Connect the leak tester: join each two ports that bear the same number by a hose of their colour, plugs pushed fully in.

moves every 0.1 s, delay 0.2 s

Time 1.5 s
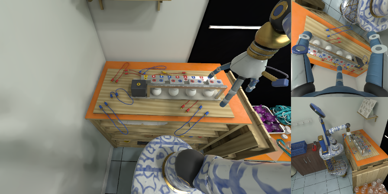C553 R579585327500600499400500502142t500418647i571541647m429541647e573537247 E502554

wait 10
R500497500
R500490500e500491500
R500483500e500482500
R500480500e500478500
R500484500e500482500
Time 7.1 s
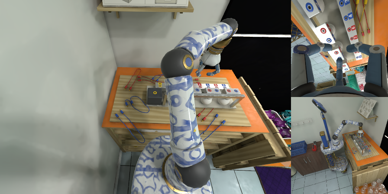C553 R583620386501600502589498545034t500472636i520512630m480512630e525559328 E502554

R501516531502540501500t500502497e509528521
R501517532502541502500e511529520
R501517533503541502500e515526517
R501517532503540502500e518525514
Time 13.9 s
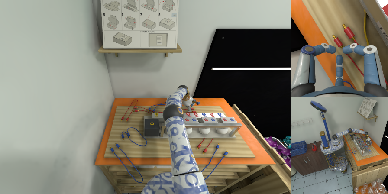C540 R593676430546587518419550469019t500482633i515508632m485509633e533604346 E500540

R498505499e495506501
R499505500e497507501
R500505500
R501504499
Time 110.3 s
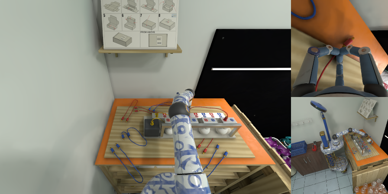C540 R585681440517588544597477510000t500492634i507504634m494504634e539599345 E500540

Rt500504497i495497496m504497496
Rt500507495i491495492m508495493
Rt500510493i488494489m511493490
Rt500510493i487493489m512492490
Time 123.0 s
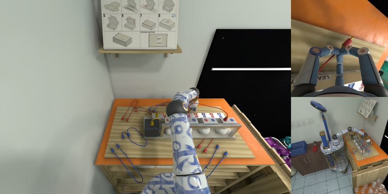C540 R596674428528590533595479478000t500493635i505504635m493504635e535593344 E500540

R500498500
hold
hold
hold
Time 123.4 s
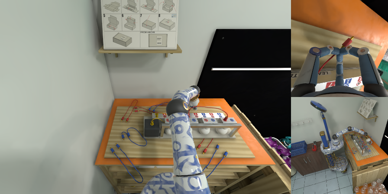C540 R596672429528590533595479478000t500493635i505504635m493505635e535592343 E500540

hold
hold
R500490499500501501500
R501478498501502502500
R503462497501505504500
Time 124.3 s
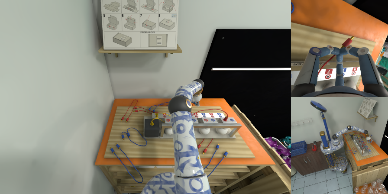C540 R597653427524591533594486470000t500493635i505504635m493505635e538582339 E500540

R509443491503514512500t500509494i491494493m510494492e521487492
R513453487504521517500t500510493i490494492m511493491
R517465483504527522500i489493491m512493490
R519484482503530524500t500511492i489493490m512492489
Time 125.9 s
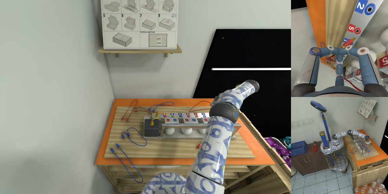C540 R619648404467588532471523407000t500494635i505504634m493505635e578588332 E500540

hold
hold
hold
hold
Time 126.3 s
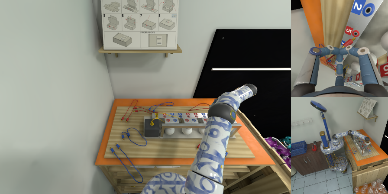C540 R619651404467588533471523407000t500494635i505504635m493505635e577589333 E500540

hold
hold
hold
hold
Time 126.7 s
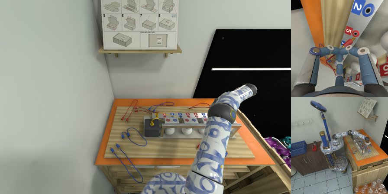C540 R619651404467589533471523407000t500494635i505504635m493505635e577589333 E500540

hold
hold
hold
R501504501
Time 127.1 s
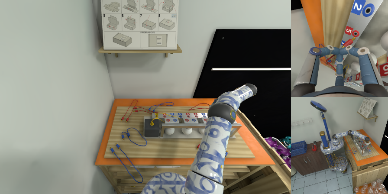C540 R619651404467589533471523407000t500494635i505504635m493505635e577589333 E500540

R501508502
R501510502
R500509501
R499507500
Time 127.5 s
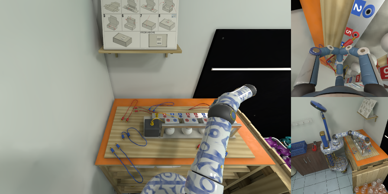C540 R619653404467589533471523407000t500494635i505504635m493505635e578591333 E500540

R498505500
R498504500
R499503500
R501502498
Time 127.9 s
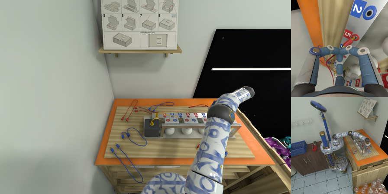C540 R619656405467588533471523407000t500494635i505504635m493505635e577591333 E500540

R503501496499501499500
R504499496
R504498496498500499500
R506498495498500498500t500508494i492495493m509494493
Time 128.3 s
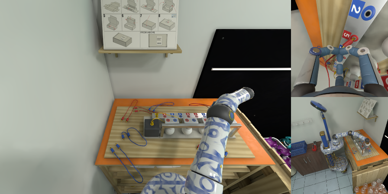C540 R620657404468589532471523407000t500493635i505504635m493505635e577591333 E500540

R507498493498500498500t500509494i491494493m510494492
R508498492497500498500t500509493i490494492m511493491
R509499492497500497500t500510492i490493491m512492490
R509501493497500497500t500511492i489493490
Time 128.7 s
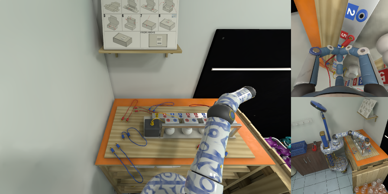C540 R622655401470591530471521407000t500494635i505504635m493505635e578590333 E500540

R507501494498500498500i488493490m513492489
R505502496
hold
R500502500499500500500
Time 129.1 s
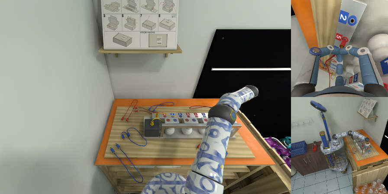C540 R625655399473592527472519406000t500494635i505504634m493505635e578590332 E500540

hold
hold
hold
hold
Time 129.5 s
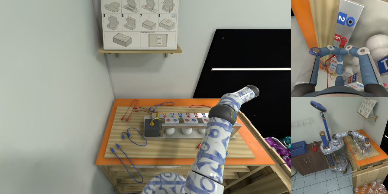C540 R626655398473593526472519406000t500494635i505504634m493505635e578590333 E500540

R500504501
R499508502
R498512502
R498514502
R499514502
R499514502
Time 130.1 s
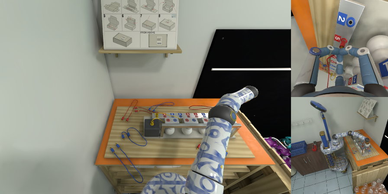C540 R625657399473593527472519406000t500494635i504504634m493505635e578591333 E500540

R499515502
R499515502i489493491
R500515501
hold
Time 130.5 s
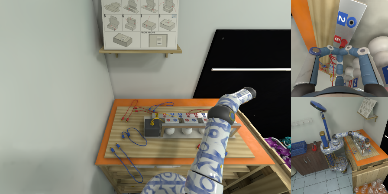C540 R625658400473593527472519406000t500494634i504503633m494505634e578592334 E500540

R501513500
R501514500
R501515500
hold
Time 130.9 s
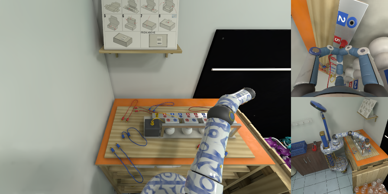C540 R625659400473593527472519406000t500493634i504503633m494505634e578592334 E500540

hold
Rm512492491
Rt500510495i491494494m510494494
Rt500508496i494496496m508495495
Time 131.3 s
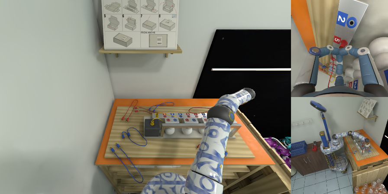C540 R625660400474593527472520406000t500493634i504503633m494504633e578592334 E500540

hold
Ri493495496
Ri493495496m509495495
Rt500509496i492494495
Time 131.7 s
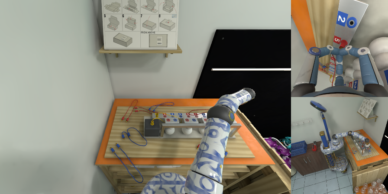C540 R625660400474593527472520406000t500493633i504504632m494504633e578592334 E500540

Rt500509495i491494494m510494494
Rt500510495m511494493
Ri490493493
Rt500509496i492494495m510495494
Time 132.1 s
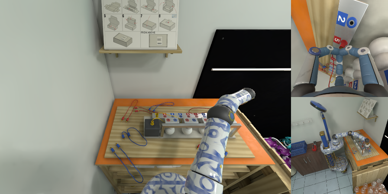C540 R625660400474593527472519406000t500493633i504503632m494503633e578592334 E500540

Rt500507497i494495497m508496496
hold
Rt500508497
Rt500508496i493495496m509495495
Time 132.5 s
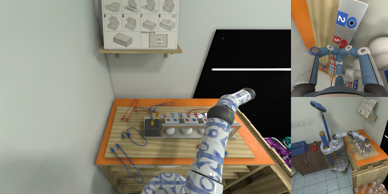C540 R625660400474593527472519406000t500493633i504503632m494503633e578592334 E500540

Ri492495495
Rt500509496i491494495m510494494
Rt500510495i491494494m511494493
R501503501500500500500i490493493
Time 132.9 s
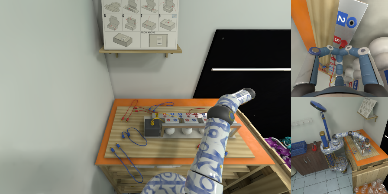C540 R625660400474593527472519406000t500493633i504503632m494503633e578592334 E500540

R501506501t500511494m512494492
R501509501499501501500t500509494i490493493m511494492
R501505500t500502496i497497496m505498495
R501503500t500493498i506502499m496503498
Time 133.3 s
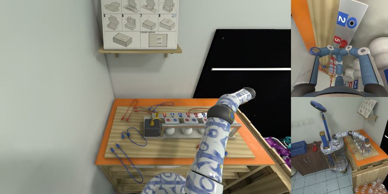C540 R625659400474593527472520406000t500494634i504504633m494503633e578592334 E500540

R501502500500500500500t500489500i511505501m492506500
R501501500t500491501i512506502m491506501
Ri512506503m492506502
R500494499i504502501m494505502
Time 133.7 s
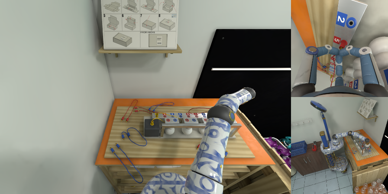C540 R625659399474593526472519406009t500485632i510506631m489505631e578592333 E500540

R502481497m499501501
R502467492500500499500i499499500m501499500
R499457486500501498500i499499500
R495449479500502497500
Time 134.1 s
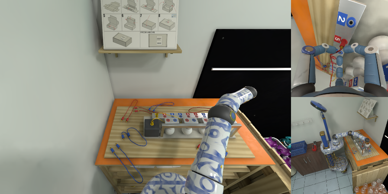C540 R625654398474593526472519406021t500482633i516509633m483510633e577588332 E500540

R492446473499503495500e469456490
R490450467499505493500e462455487
R486459458499506492500e454453481
R483471449499506491500e450453475
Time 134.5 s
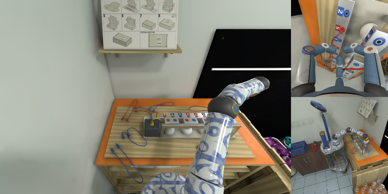C540 R624632389481594528469521407020t500482633i516509633m484509633e564569327 E500540

R482487443500506490500e448456469
R481503442500507489500
R482518443499507490500
R484531449499506491500
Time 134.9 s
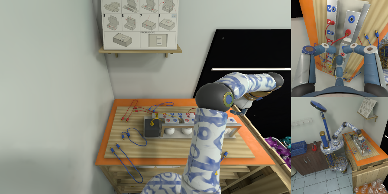C540 R617622366497595531463528411020t500482633i516509633m484509633e543549313 E500540

R488545462499505493500
R491555474499504495500
R495560485499502497500
R497561490499501498500e516514523
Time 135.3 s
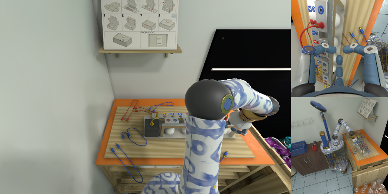C540 R612638347511594531460533415020t500482633i516509633m484509633e536543304 E500540

R498561492e520519527
R498556494499501499500
R499545496
R500534498
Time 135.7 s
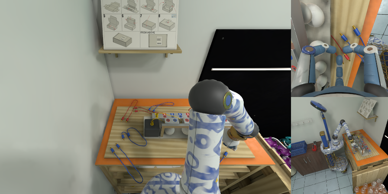C540 R610664343514594530459533415020t500482633i516509633m484509633e545551314 E500540

R500521499
R499511500
hold
hold
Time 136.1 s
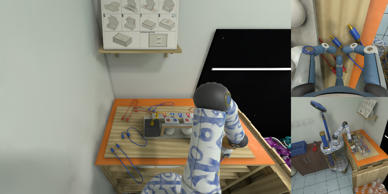C540 R610677342514594530459533415020t500482633i516509633m484509633e549556320 E500540

hold
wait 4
R500501499
R499502498500500499500
R497502497
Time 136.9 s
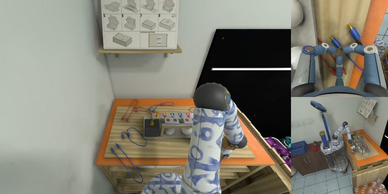C540 R610678342514594530459533415020t500482633i516509633m484509633e550556320 E500540

R497503497500499499500
R499505498
R500505499
R500504500
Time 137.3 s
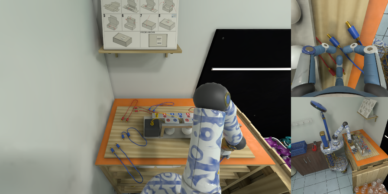C540 R609679341515594530460534415020t500482633i516509633m484509633e550556321 E500540

R500503500
R500504500
R500499500
hold
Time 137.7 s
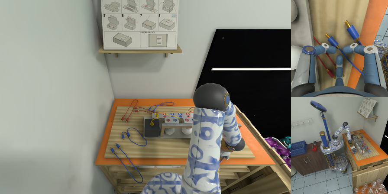C540 R609681341515594530460534415019t500483632i516509633m484509633e550557322 E500540

hold
hold
hold
R500500500
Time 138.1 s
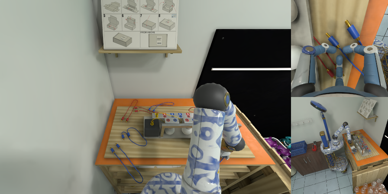C540 R609680341515594530460534415020t500483633i516509633m484509632e550557321 E500540

Rt500504500i496498500m503498500
Rt500501499i498499499m502499499
Rt500501500i499500500m501500500
Ri499500500
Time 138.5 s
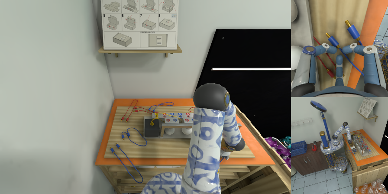C540 R609680341515594530460534415015t500484632i514508632m486508632e550557321 E500540

Rt500503499i496498498m504498498
Rt500502500i498499500m502499500
Rt500502499i497498499m502498499
Rt500500501i501500501m499500501
Rt500501500i499499500m501499500
R500501500t500500501i501501501m500500501
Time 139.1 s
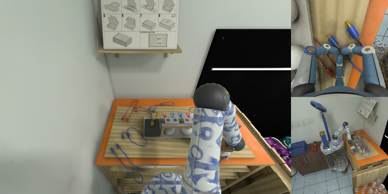C540 R609680341515594530460534415010t500487632i511506632m488506632e550557321 E500540

hold
R500501500
Rt500504500i497498500m503499500
R500501500t500505500i496497500m504498500
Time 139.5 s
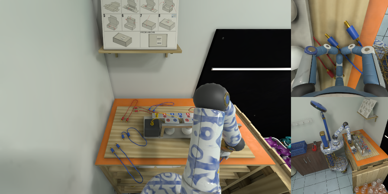C540 R609681341515594530460534415010t500487633i511507633m488506632e550557321 E500540

Rt500505500i496497500m504498500
Rt500505500i495497500m504498500
Rt500505500i495497500m505497500
Rt500506500i494497499
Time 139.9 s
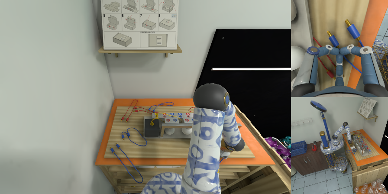C540 R609681341515594530460534415003t500492633i509505633m491505633e550557321 E500540

Rt500501499i499499498m506497499
R501497500t500503497i496497496m504498497
R500493500t500506495i492494493m507496494
R500488500t500509495i488493491m509495492
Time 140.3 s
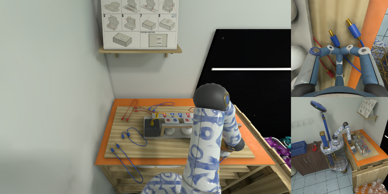C540 R609681341515594530460534415000t500493634i508505635m494504635e550557321 E500540

R500484500t500509494i486492490m511494491
R500481500
R500483500
R500490500
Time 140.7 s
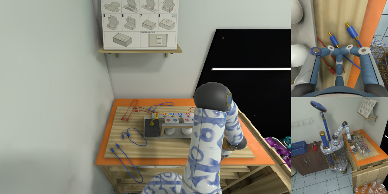C540 R609675341515594530460534415000t500495633i507504635m493503634e548552316 E500540

hold
hold
hold
hold
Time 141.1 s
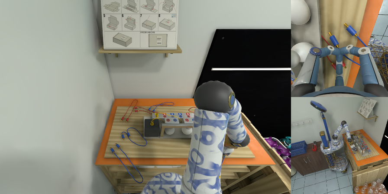C540 R609671341515594530460534415000t500495633i507504635m493503634e547551315 E500540

R501490502499496499500
R501477505497491497500
R502460510494486494500
R502448514491481492500e470489486
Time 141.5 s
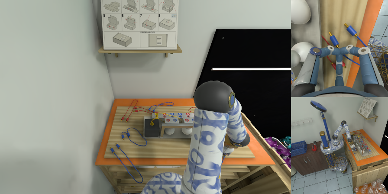C540 R609668341515594530464533413000t500495633i507504635m493503634e545549312 E500540

R503441515490478492500e470492488
R503440515489477493500
R503439515487476493500
R503439517486476494500
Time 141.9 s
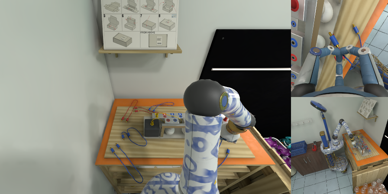C540 R610646347518596523494524403000t500495633i507504635m493503634e533545306 E500540

R502441520482475496500
R500445523476475497500
R497461527470479501500
R494480528464484504500
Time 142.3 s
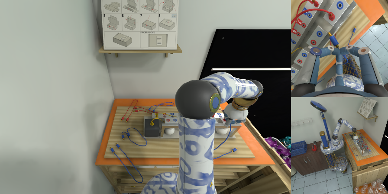C540 R611619354520598506532499405000t500495633i507504635m493503634e531547309 E500540

R493503529461487507500
R493523527462490508500
R495537519472494507500
R497542511483497506500
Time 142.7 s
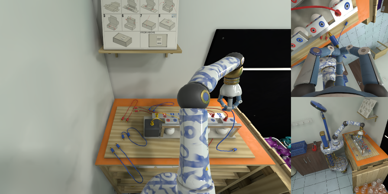C540 R608613365519589460554456428000t500495633i507504635m493503634e545570333 E500540

R498531503492499504500
R499518501
hold
hold
